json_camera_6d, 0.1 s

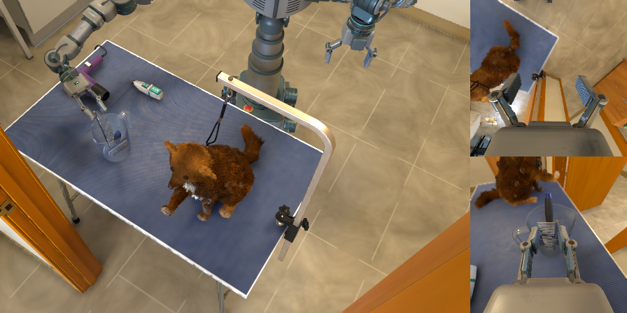R -462 -151 1432, 63 78 -1, -72 58 -39, 34. L 306 -260 1177, -5 52 86, 99 11 -1, 96. Base. Camera 1334, 5 -52 -85
{"right": {"position": [-0.462, -0.151, 1.432], "rotation": [0.298, -0.252, -0.921, -0.718, 0.576, -0.390], "gripper": 0.034}, "left": {"position": [0.306, -0.260, 1.177], "rotation": [0.099, -0.850, 0.518, 0.994, 0.109, -0.011], "gripper": 0.096}, "base": [0.000, 0.000, 0.000]}

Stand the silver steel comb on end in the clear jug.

{"right": {"position": [-0.462, -0.150, 1.434], "rotation": [0.297, -0.244, -0.923, -0.719, 0.579, -0.384], "gripper": 0.070}, "left": {"position": [0.306, -0.259, 1.176], "rotation": [0.099, -0.850, 0.517, 0.994, 0.109, -0.011], "gripper": 0.096}, "base": [0.000, 0.000, 0.000]}
